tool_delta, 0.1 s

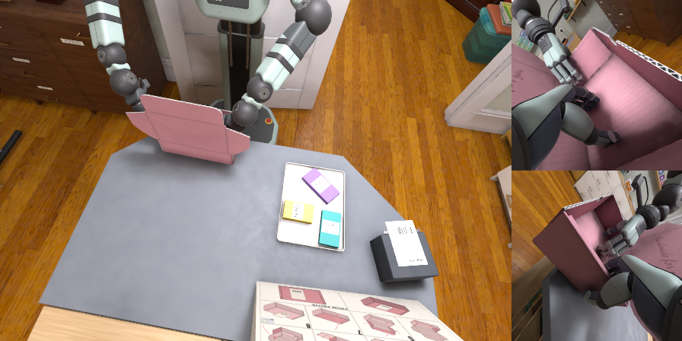R -245 736 512, -6 98 -19, 96 0 -29, 29, tips 13 24 103, 17 66 105, 4 66 105, -10 69 102. L -99 751 499, -1 100 1, 100 1 -4, 61, tips 14 -1 104, 18 -76 105, 4 -75 105, -11 -76 102. Base. Camera 765, 4 88 47, 100 -5 0

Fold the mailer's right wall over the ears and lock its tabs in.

R498500502500500500495t500502500i500496499m500497499r500499500 L498499501500500500498t499497500m499501500r500500500 B500500500
